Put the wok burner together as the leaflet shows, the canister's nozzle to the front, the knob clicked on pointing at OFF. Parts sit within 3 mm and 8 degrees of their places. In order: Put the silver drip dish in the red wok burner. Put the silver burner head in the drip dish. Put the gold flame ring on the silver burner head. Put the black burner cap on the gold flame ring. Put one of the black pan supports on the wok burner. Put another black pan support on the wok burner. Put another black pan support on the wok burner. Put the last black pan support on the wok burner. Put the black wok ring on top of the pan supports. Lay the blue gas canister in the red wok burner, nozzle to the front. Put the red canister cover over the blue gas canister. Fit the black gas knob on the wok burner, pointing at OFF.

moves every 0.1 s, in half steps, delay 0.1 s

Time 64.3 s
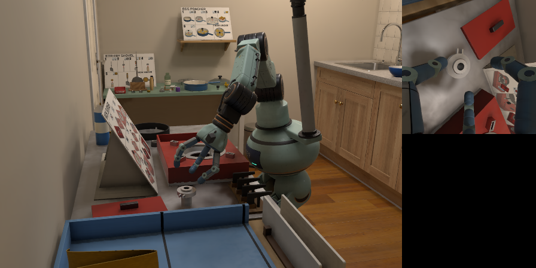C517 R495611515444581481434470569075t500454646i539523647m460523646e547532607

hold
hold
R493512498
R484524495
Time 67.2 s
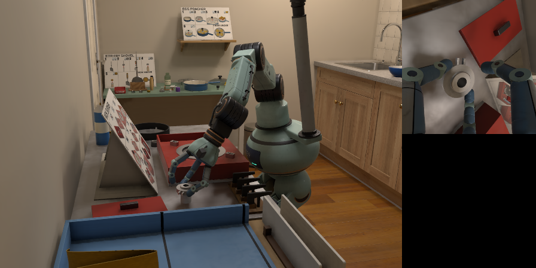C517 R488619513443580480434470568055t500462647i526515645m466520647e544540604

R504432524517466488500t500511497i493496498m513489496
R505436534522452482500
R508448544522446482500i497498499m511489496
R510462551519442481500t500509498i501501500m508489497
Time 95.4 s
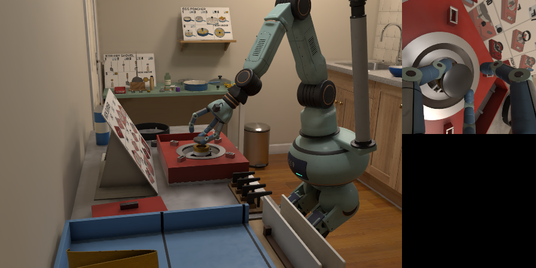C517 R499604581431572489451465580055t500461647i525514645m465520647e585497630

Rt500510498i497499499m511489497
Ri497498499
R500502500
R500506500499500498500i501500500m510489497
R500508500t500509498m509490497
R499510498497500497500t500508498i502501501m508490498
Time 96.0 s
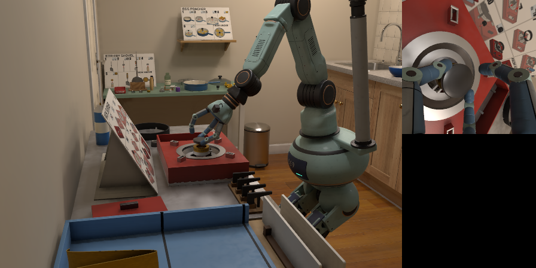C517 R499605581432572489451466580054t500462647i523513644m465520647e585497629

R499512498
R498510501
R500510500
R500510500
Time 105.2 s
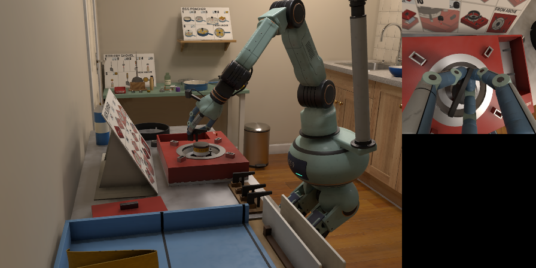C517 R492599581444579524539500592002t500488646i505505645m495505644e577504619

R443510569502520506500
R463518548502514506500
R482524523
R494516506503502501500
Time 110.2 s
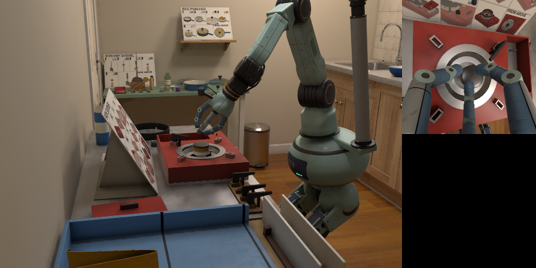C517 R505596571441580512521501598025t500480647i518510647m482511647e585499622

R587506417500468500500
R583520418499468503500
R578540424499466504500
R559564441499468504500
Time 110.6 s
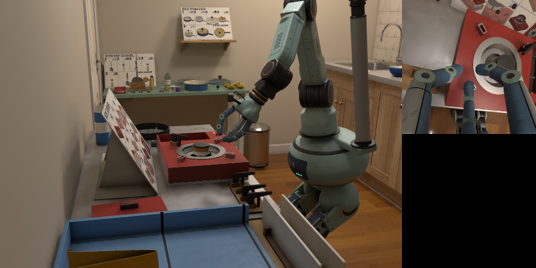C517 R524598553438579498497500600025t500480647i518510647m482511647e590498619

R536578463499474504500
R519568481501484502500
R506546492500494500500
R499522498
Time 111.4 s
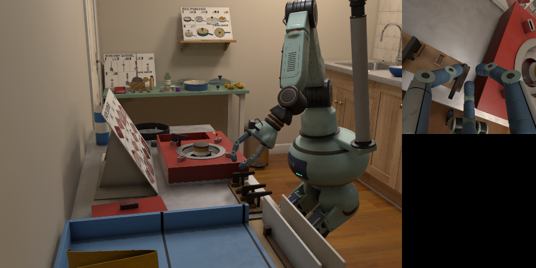C517 R533615543437577486478500598025t500480647i518510647m482511647e588504608

R492522496500502500500
R490532495
R490538495500502500500
R493534498
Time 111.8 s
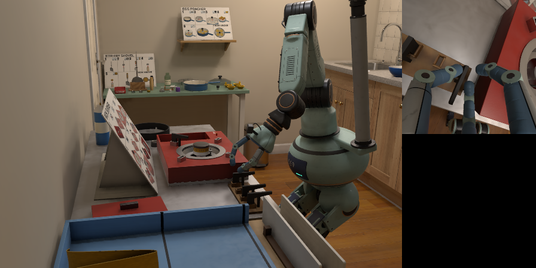C517 R532620542437577487479500598025t500480647i518510647m482511647e587506605

R496526499
R497514499
hold
hold
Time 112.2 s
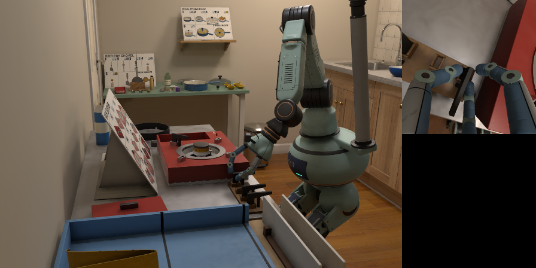C517 R531625542437577487480500598025t500480647i518510647m482511647e585510602

hold
Rt500505500i496497500m505497500
hold
Rt500505500i495497500m505497500
Rt500505500i495498500m505497500
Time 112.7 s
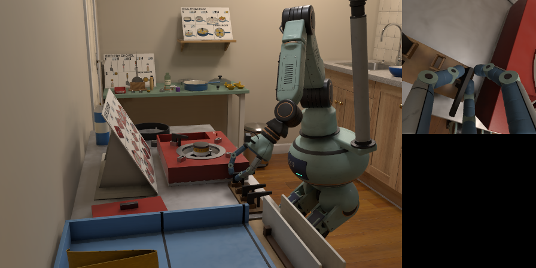C517 R531625542437577487479500598017t500484647i515508647m486508647e585510602

Rt500505500i495498500m505497500
Rt500501500i495497500m505497500
Rt500499499i495496499m501499499
Rt500499499i494496499
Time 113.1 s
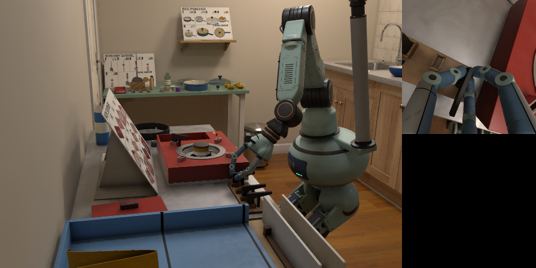C517 R531625542437577487479500598009t500486647i510507648m490507648e585510602

Rt500502499i498498499m502498499
Rt500511496i491494494m512492494
Rt500519490i482489486m521487486
Rt500523487i477485481m525485481
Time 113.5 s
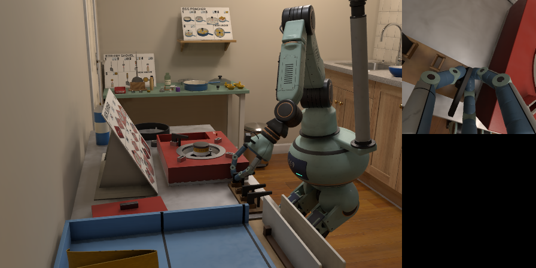C517 R531625542437577487479500598004t500486647i506505646m494505646e585510602

Rm522485482
Ri477485481m523485481
Rt500521488
R500492500
R500476500
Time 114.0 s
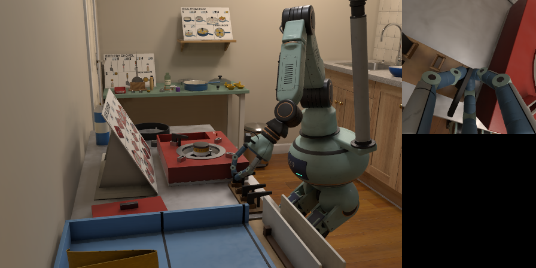C517 R531625542437577487479500598002t500487646i505505645m495505645e585510602

R497452503496494501500
R491430505492486501500
R469422514489472499500
R439428524487460500500
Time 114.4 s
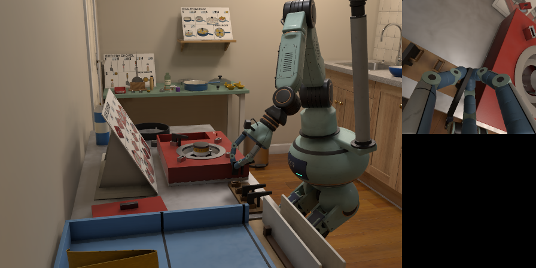C517 R529613542438576479472504596002t500488646i505505645m495505645e587504609

R416444532488454502500
R404464535492456502500
R409478536499462503500
R428486530503470501500
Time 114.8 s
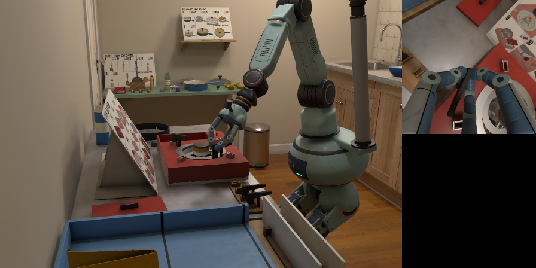C517 R511603548448573456442509581002t500488646i505505645m495505645e585498624

R442490523503476501500
R445490520503478503500
R441488519503476503500
R428488524508470504500
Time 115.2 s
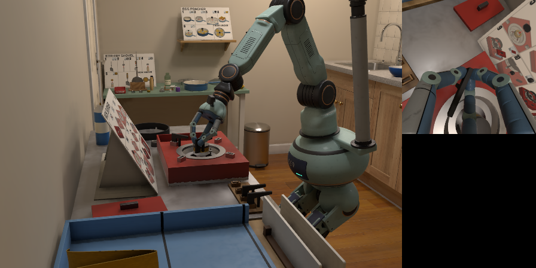C517 R499601553456574449429506570002t500488646i505505645m495505645e579500627

R425496527512468505500
R452516520509478501500
R482526508504492501500
R496516501
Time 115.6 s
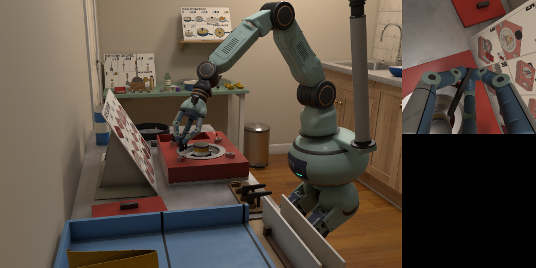C517 R486602558465577446416500554002t500488646i505505645m495505645e570505627

hold
R500500500500500500500
hold
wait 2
R501504502499498498500
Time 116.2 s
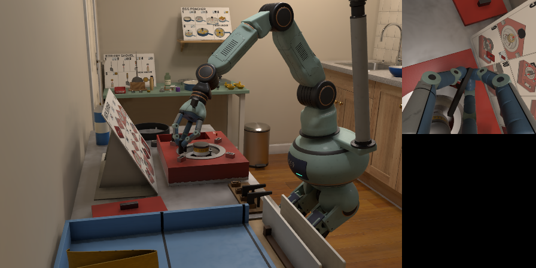C517 R486603557465577446416500554002t500488646i505505645m495505645e569506627

R501508502499496496500
R500510500501496496500
R500510500
R500510500499498498500
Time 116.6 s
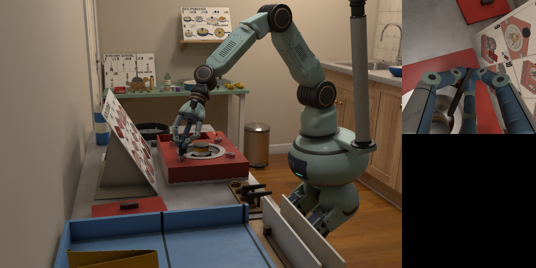C517 R486605558468578445415502552002t500488646i505505645m495505645e568507627

R500510500
R500512500
R502512499
R502510499
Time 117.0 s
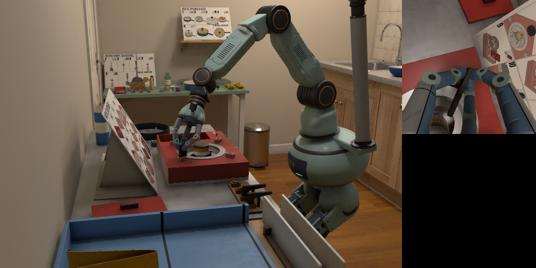C517 R486608558469577445414503552002t500488646i505505645m495505645e566508626

R500510500
R500512500
hold
hold
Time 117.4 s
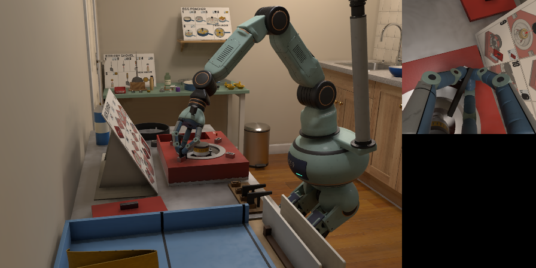C517 R486610558469577445414503551002t500488646i505505645m495505645e565509626

hold
R500500500t500513493i486491490m514491490
Rt500502499i497498499m503498499
Rt500498500i501501500m499501500
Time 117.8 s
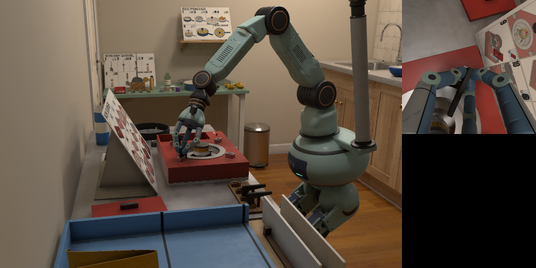C517 R486610558469577445414503551002t500487646i506505646m495505645e565509625

Rt500497500i503502500m497502500
Rt500494500i508504500m492504500
Rt500493499i508503500m492503500
Rt500497500m493502501
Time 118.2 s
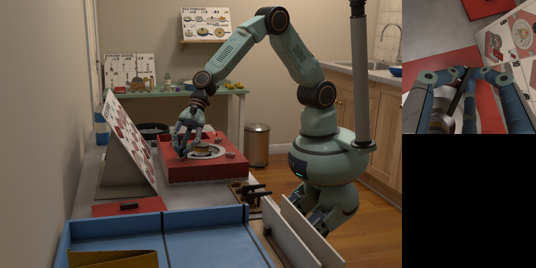C517 R486610558469577445414503551014t500482647i511508646m490508646e565509626

Rt500501500i504501501m496501501
hold
Rt500501500
Rm499500500
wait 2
R500484500t500496500i504502500m495502500
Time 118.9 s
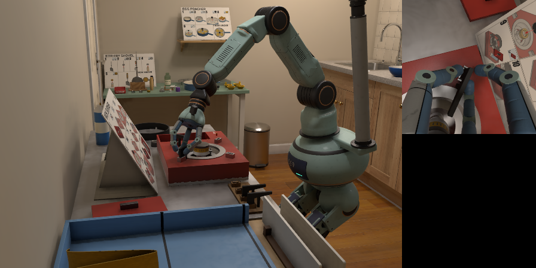C517 R486610558469577445414503551021t500481646i516509647m485509646e565509626

R501466497503498501500
R508448493508488506500
R517440486516476511500
R529452474525464517500
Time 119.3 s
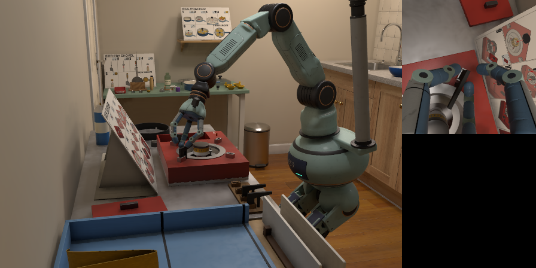C517 R487601557470579446411497546029t500477646i519511647m480511646e568507627

R543472463532452519500
R549486457533448519500
R552492454533446519500
R555496450531444517500
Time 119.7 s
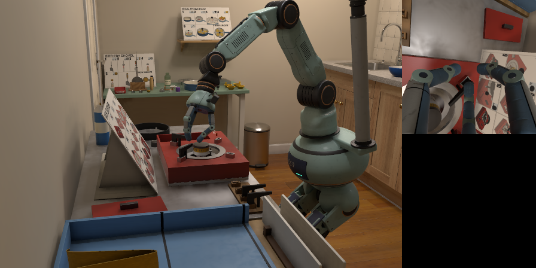C517 R497596549475586456403477509030t500477646i520511647m480511646e574504624

R557500450530442515500
R557500450530442513500
R557500450529442512500
R559500449527440510500
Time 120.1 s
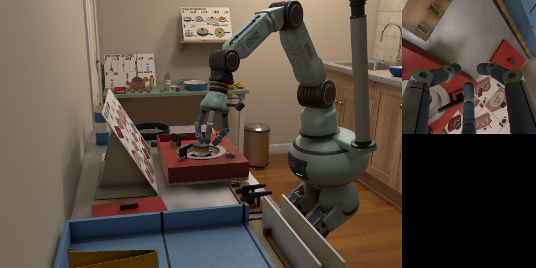C517 R509596539481592467413469462030t500477646i520511647m480511646e576505619

R559500449526440508500
R555502450525440506500
R553506451525438505500
R552512454521438501500
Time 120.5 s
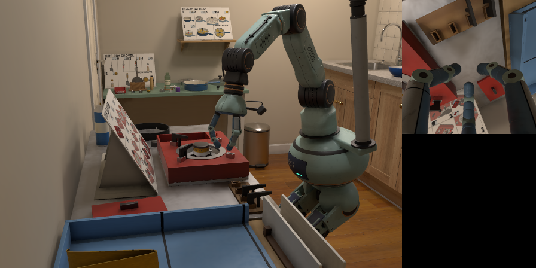C517 R522596528487597479442475422030t500477646i520511647m480511646e577508610

R549518457521438499500
R543526463521438499500
R539538466520436498500
R531552473517438494500
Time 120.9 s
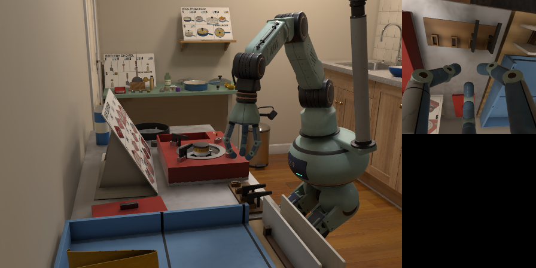C517 R532600521493599489480488403030t500477646i520511647m480511646e578515600

R523564480515444493500
R515556487511462494500
R506540494506482498500
R501522497500492500500
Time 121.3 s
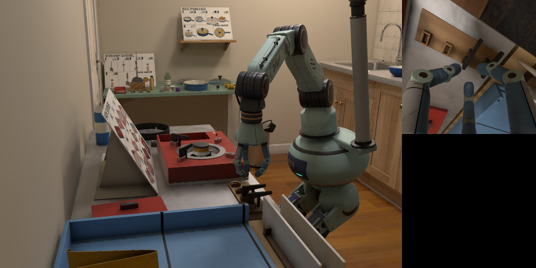C517 R537613516500600500521500402030t500477646i520511647m480511646e576525590

hold
hold
hold
R498512501500502500500
